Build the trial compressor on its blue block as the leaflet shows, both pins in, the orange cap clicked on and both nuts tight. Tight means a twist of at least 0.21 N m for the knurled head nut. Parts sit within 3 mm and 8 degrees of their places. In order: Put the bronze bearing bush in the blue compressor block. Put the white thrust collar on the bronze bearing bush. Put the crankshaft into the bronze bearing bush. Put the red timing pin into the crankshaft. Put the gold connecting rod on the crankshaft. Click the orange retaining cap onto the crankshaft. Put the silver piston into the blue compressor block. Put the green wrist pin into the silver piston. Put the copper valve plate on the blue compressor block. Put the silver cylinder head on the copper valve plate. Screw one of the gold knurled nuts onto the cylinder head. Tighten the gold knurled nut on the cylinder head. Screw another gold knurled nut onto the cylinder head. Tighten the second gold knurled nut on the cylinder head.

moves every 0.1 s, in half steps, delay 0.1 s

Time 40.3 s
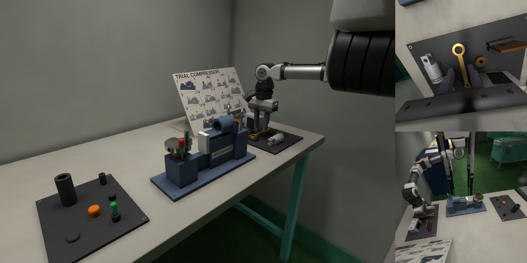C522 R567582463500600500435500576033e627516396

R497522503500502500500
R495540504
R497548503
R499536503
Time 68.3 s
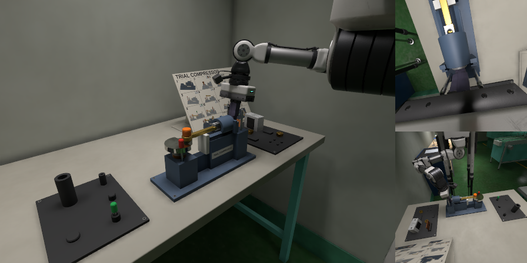C522 R529561422487598489436500577000e622512400

R494500496
hold
hold
hold
R507484506
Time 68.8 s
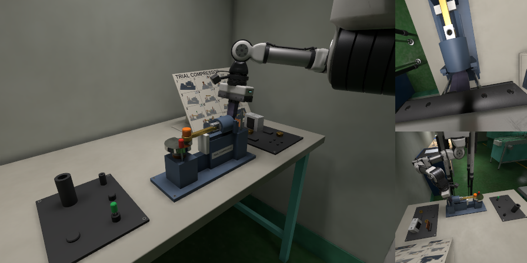C522 R528561421487598489436500577000e621512401

R513464510
R512440508
R502428499500498500510
R478430479502494499506e482456518
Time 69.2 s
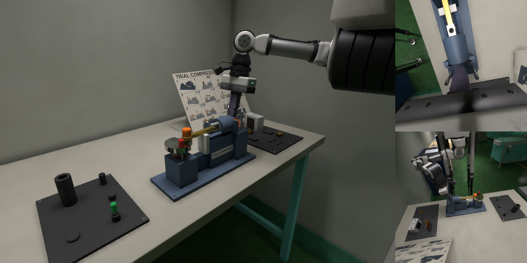C522 R530552423486598489436500577000e622509401

R454446456504492498508
R435476438504488498500
R425500429504486498510
R423520424504486498500
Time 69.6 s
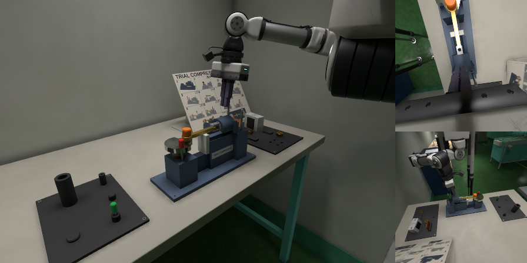C522 R520543413488599490431499572002e616502406

R421522424506486498511
R424520425506486498500e413490540
R423520424504484498514e405486537
R423520424504484498500
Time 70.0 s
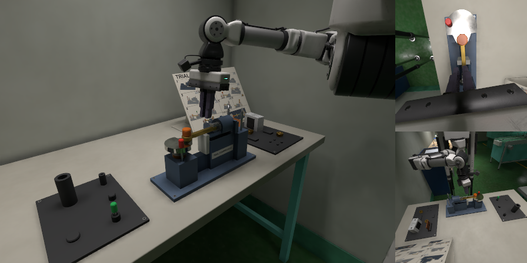C522 R504547398491599493424498565015e600501414

R421522424504486498504
R421518424504486498500
R424520425504486498503
R424518425503484497500e375492506
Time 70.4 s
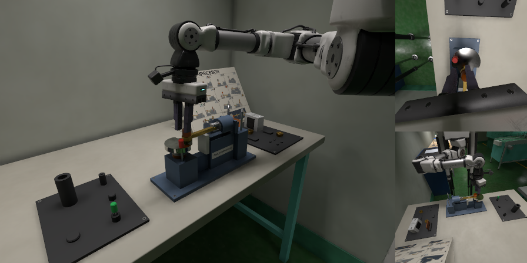C522 R488552382494600495417498556023e578500420

R421518424503484497504e374492498
R421520424506486498500e374496489
R423520424504486498503e377502479
R423518424504486498500e383502473
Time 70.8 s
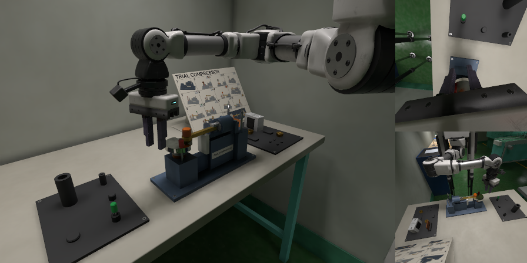C522 R472556367497600497412499547030e552499420

R424520425503486497503e386504465
R426532426503486497500e389510457
R431542433504486498500
R452562451502490499500
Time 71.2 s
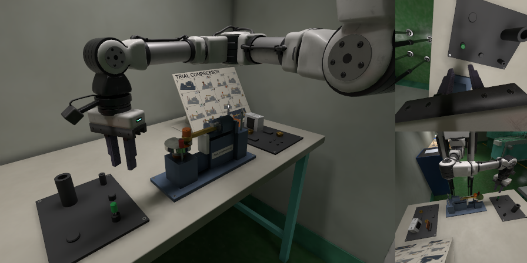C522 R457561352500600499407500538033e527500413

R471574471500494500500
R487564488
R497544497e497518497
R500522500
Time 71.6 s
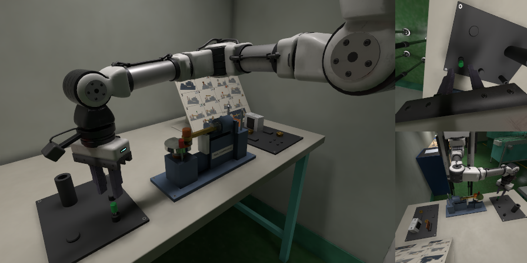C522 R451574346500600500406500534033e517507407

hold
R500502500
hold
hold
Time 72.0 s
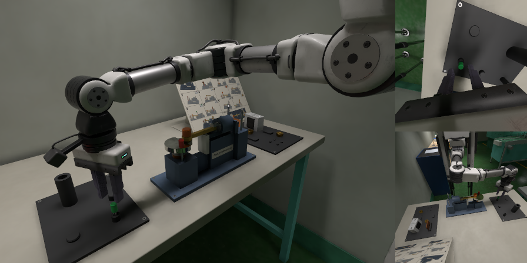C522 R451576346500600500406500534033e517507407

hold
R500520500
R502538499
R502544499
R500534500
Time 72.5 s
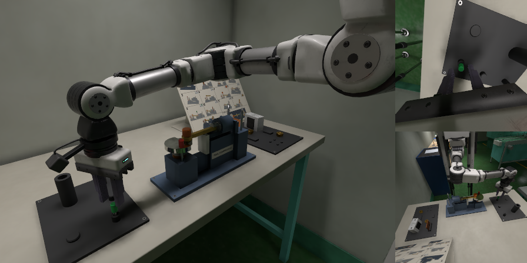C522 R452580346500600500406500534033e517510407

R500520500
hold
hold
R500500500500500500467
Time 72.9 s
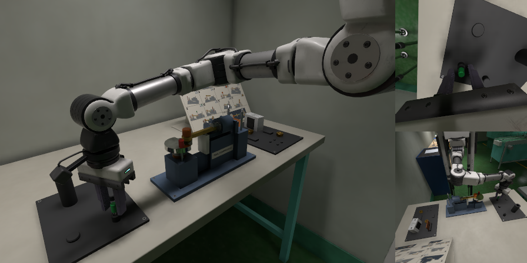C522 R452585346500600500406500534033e517512407

hold
hold
hold
hold
hold
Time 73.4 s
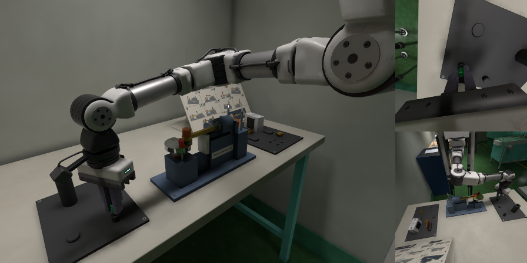C522 R452585346500600500406500534013e517512407

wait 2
R500474500e498484501
R501446502e502468506
R505414507e508454510
R512400514500502500500e519448514
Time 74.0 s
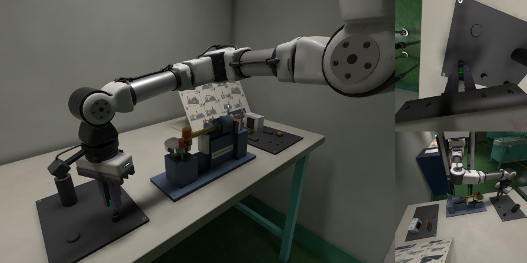C522 R452580346500600500406500534013e517509407

R530400531500508500500e540448524
R548414549499512498500e564452534
R566436566499516498500
R574454575499518498500
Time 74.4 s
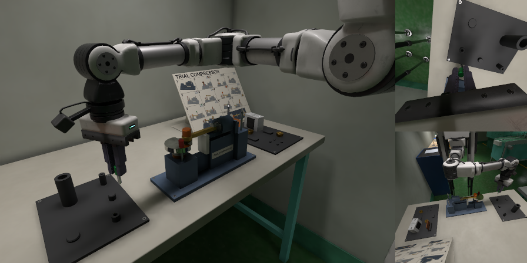C522 R457560352499600500408500539013e525499412

R578466580502520499500
R579470582502520499500e614484529
R579470582499520498500e617482521
R579470582499518498500
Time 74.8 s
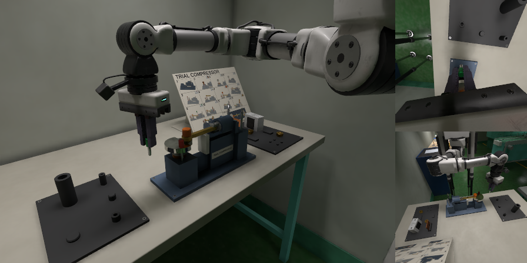C522 R473552368499600500414499551013e547496419

R580470579499518498500
R580470579502520499500
R578470580502520499500e613488490
R578470580502520499500e610486483
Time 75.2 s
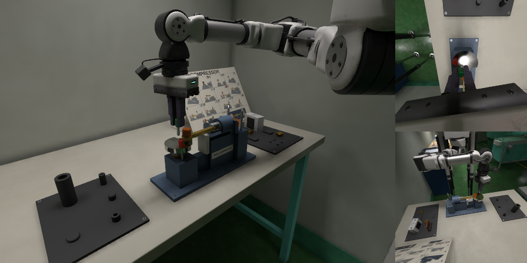C522 R489546384500600500421500562013e571494421

R578468580499520498500e603488477
R578472580499518498500
R568492571500516500500
R558516556500514500500
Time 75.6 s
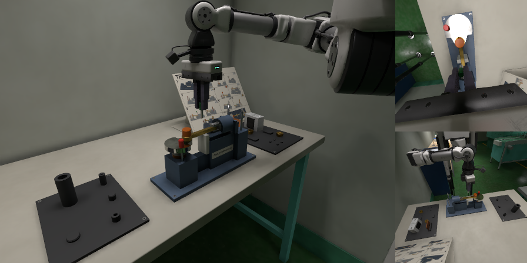C522 R505539401500600500431500572013e593492416

R533528534
R512530514501504497500
R501522502
R499512498
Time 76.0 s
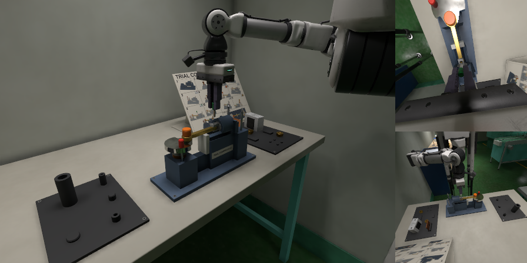C522 R513543409500600500436500576013e602496413

R500504500
R500502500
hold
hold
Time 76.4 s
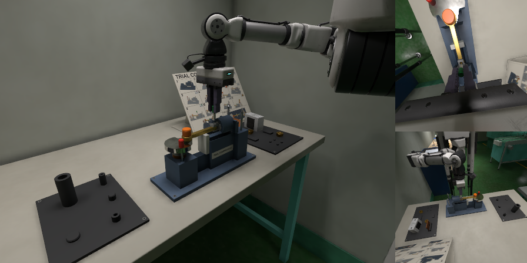C522 R513545408501600500436500577013e602497413

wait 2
R500510500498500501500
R499520498
R499524498
R500522500
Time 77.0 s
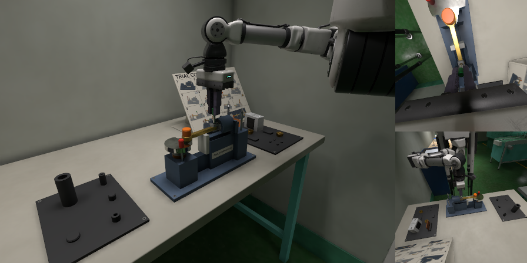C522 R513548408500600499436501577013e602498413

R500524500e502506499
R500528500e502508499
R500526500e504512500
R500520500e502510499
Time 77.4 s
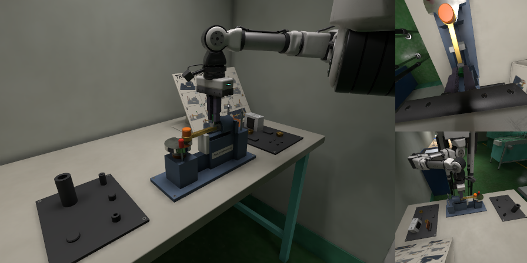C522 R513553408500600499436501577013e602500413

R500512500
hold
hold
R501502502500500500517
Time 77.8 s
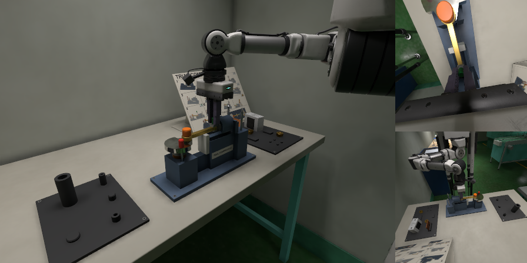C522 R513555408500600499436501577013e603501413

hold
hold
hold
R500502500
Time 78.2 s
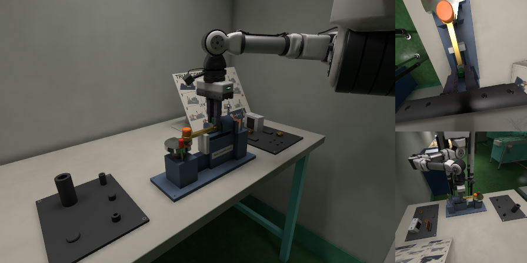C522 R513555408500600499436501576024e603501413

hold
R500496500
R500476500
R502452504500498500500
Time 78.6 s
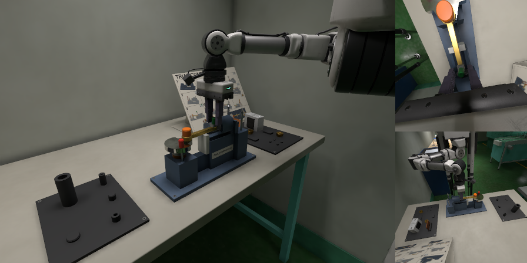C522 R513554408500600499436501577030e603501413

R511436526500484500500
R524438553500466500500
R536464578500448500500
R543494595500438500497e533510484
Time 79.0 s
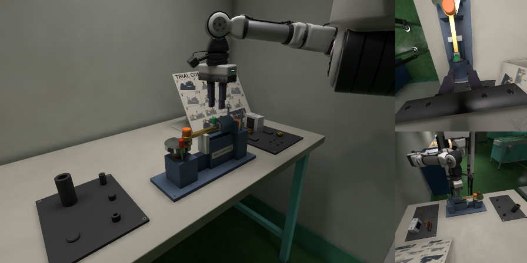C522 R516542415500600500424500565030e605497412

R545512605500432500500e529516486
R546514607500430500500e521514489
R548516606500430500500e513512495
R548514606502430499500e507512497
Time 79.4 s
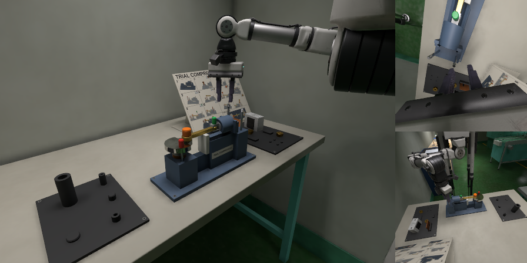C522 R525544436500600499403500523027e610500410

R546514607502430499500e501508502
R546514607502430499500e496504502
R546516607503432501500e490500506
R545520605503432501500e484502509
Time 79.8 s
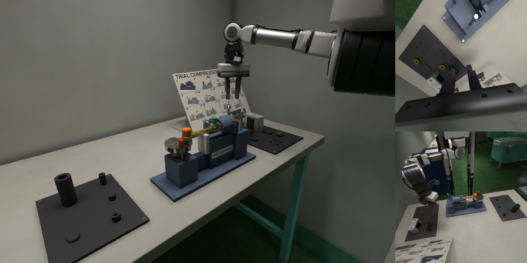C522 R535547458500600499403500475027e610501410

R541540594502438499497e479512511
R532564578502448499500e479522511
R521584550502468499500
R508590525502484499500
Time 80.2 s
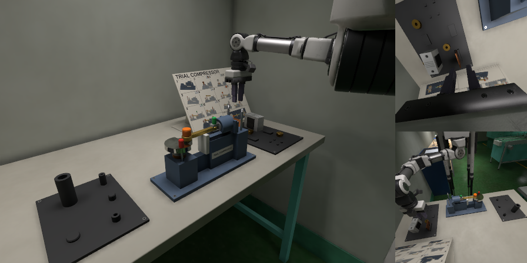C522 R543557476500600499421499439024e606504411

R501574508
R499550503
R500526500
hold
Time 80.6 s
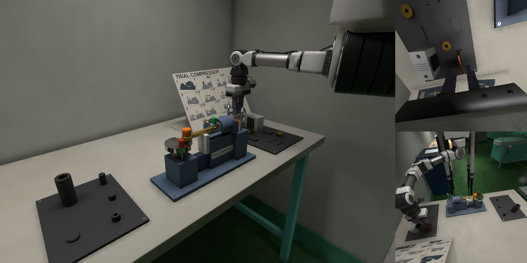C522 R544570477500600499423500436024e605511412

R500502500
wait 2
R499516498501498502500
R501532497
R502538499e501514497
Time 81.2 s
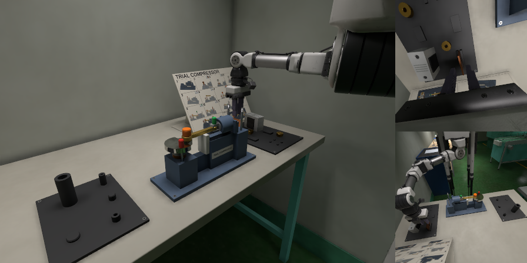C522 R544572477500600500423500436024e605513411

R500528500
R500516500
hold
hold
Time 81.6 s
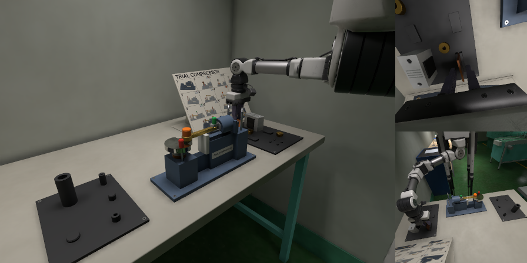C522 R544578477500600500424500435024e605515411

R500500500500500500476
hold
hold
hold
hold
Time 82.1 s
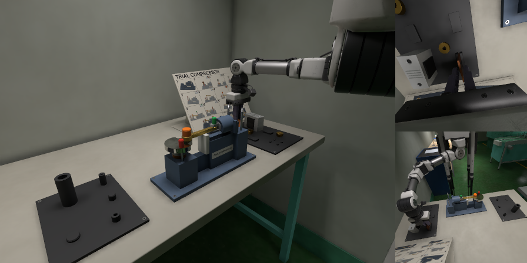C522 R544578477500600500424500435005e605515411

hold
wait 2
R500476500
R499448498
R496418484
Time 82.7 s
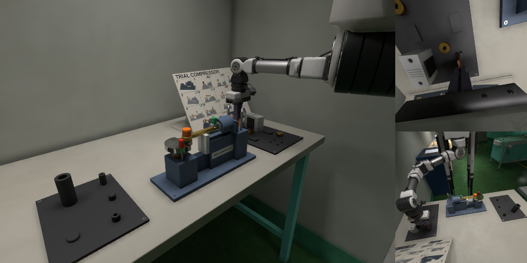C522 R544575477499600500424500435003e605515411

R490406465e519456494
R482412440e528454489
R477424423
R474432411
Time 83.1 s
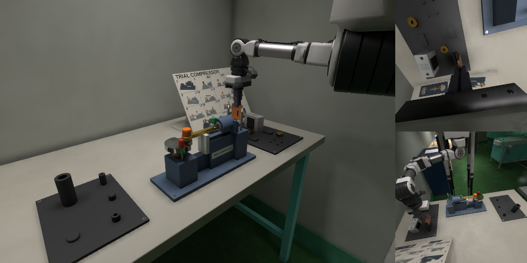C522 R541558469499600501424500435003e609507410

R475434409
R473436407e518470491
R473436407e513448490
R473436407e509432490
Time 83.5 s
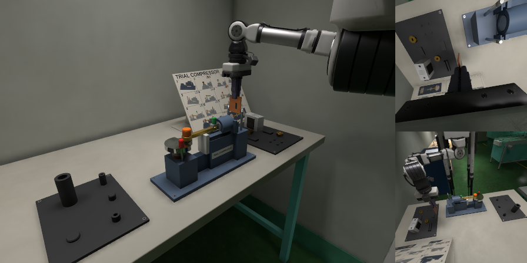C522 R536544450499600500424500435003e614501407

R473436407e507440491
R473434407e501454493
R473442409e498442490
R476476421e499442487
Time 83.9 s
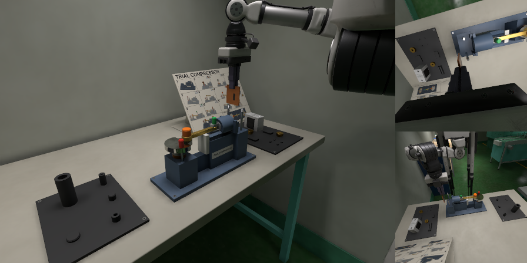C522 R530531431499600500424500436003e616489405

R480512437
R488532461
R496530484
R499520498
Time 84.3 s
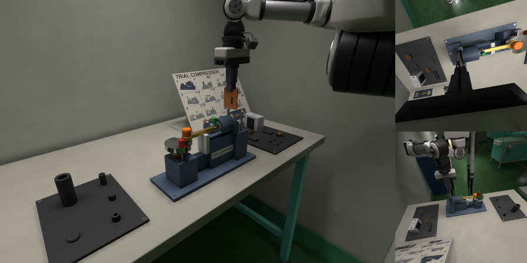C522 R527533420499600500424499436003e616483404

R501510502
R500504500
R500502500
hold
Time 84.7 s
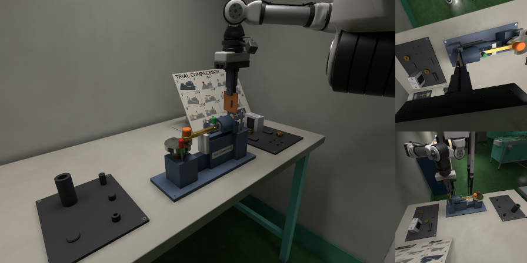C522 R527535420499600500424499436003e616485404

hold
hold
R500512500
R498524501
R497526499
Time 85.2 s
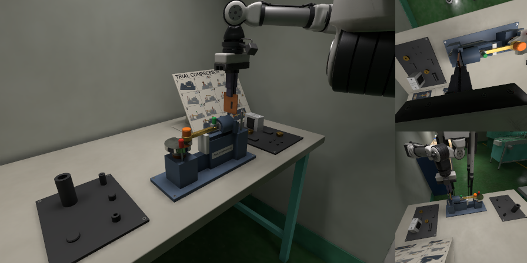C522 R527537420499600500424499436003e616485404

R497520497
R498516496
R499518498e498500501
R500524500
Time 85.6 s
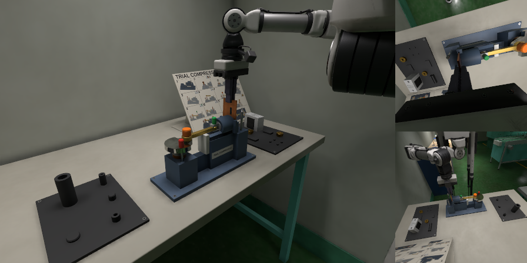C522 R527541420499600500424499436003e616488405

R500530500
R500534500
R500536500
R500530500
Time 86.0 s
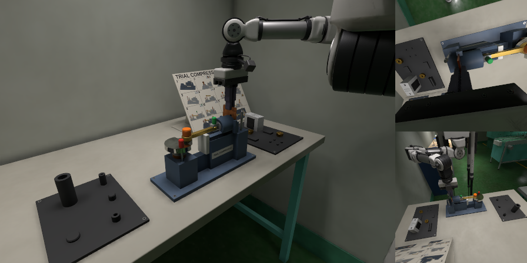C522 R527548420499600500424499436003e616490405

R500522500
R500510500
hold
hold
R500504500502500499515
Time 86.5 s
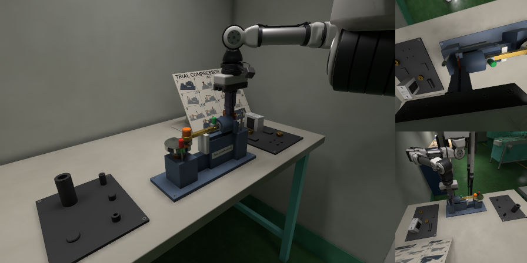C522 R527551420499600500424499436003e616493405

hold
hold
hold
hold
hold
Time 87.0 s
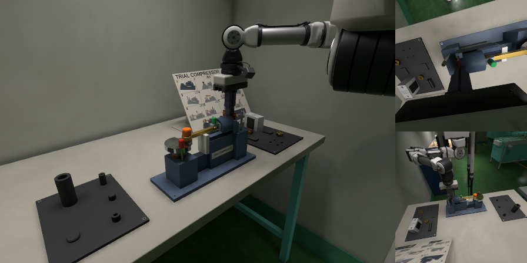C522 R527551420500600500424500436003e616492405

hold
R500502500
hold
hold
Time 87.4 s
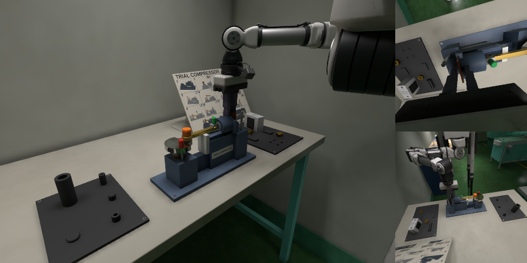C522 R527552420500600500424500436018e616493405

R500488500
R501466502
R510454520499490498510
R526456548500472500500e513482488
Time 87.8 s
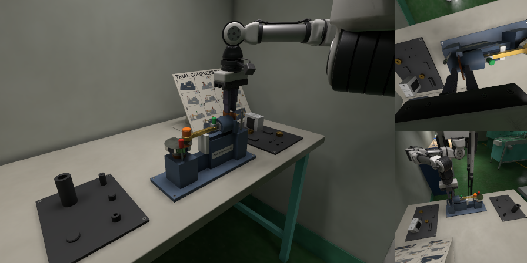C522 R527548420500600501424500435018e616491405

R541478574500458500521e518498486
R550504585500450500500e519516488
R553524591500446500522e515528494
R551530593500444500500e509526496
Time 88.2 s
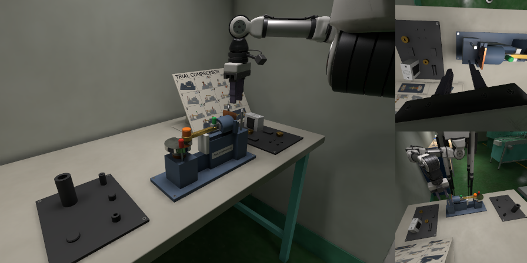C522 R535545435500600500447500415046e619491403

R551532593500444500512e506522498
R553532593502444499500
R554530595502444499511
R551530593502446499500
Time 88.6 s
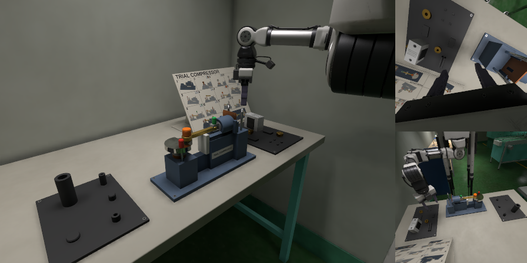C522 R546551454499600500483499401070e620496403

R551530593502446499512e484514513
R551530593502444499500e478508515
R551530593502444499512e472510520
R551532593502444499500e466514523
